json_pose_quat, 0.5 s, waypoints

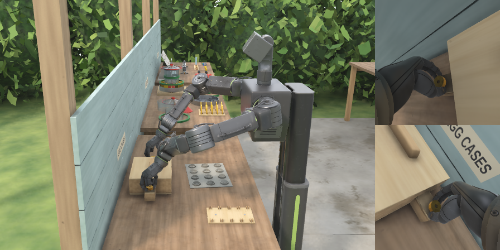R 563 -216 62, -1 0 -100, 92 39 -1, 26, tips 13 19 104, 20 58 105, 6 58 106, -8 33 55, -18 33 50. L 562 118 63, -1 -1 -100, -91 -42 1, 27, tips 12 -20 105, 20 -59 105, 6 -58 106, -8 -33 55, -18 -33 50. Base. Camera 438 1703 882, -3 -95 -32, -100 3 0
{"right": {"position": [0.563, -0.216, 0.062], "rotation": [0.002, -0.553, -0.833, 0.004], "gripper": 0.026, "thumb": [0.013, 0.019, 0.104], "index": [0.020, 0.058, 0.105], "middle": [0.006, 0.058, 0.106], "ring": [-0.008, 0.033, 0.055], "little": [-0.018, 0.033, 0.050]}, "left": {"position": [0.562, 0.118, 0.063], "rotation": [0.004, 0.843, -0.537, -0.002], "gripper": 0.027, "thumb": [0.012, -0.020, 0.105], "index": [0.020, -0.059, 0.105], "middle": [0.006, -0.058, 0.106], "ring": [-0.008, -0.033, 0.055], "little": [-0.018, -0.033, 0.050]}, "base": [0.000, 0.000, 0.000]}

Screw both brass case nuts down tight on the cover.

{"right": {"position": [0.564, -0.216, 0.064], "rotation": [-0.001, -0.835, -0.551, 0.000], "gripper": 0.006, "thumb": [0.018, 0.060, 0.084], "index": [0.017, 0.037, 0.097], "middle": [0.004, 0.037, 0.095], "ring": [-0.008, 0.033, 0.052], "little": [-0.017, 0.033, 0.048]}, "left": {"position": [0.562, 0.119, 0.063], "rotation": [0.001, 0.564, -0.826, -0.003], "gripper": 0.006, "thumb": [0.019, -0.062, 0.083], "index": [0.017, -0.037, 0.098], "middle": [0.004, -0.038, 0.095], "ring": [-0.008, -0.034, 0.052], "little": [-0.017, -0.033, 0.047]}, "base": [0.000, 0.000, -0.001]}
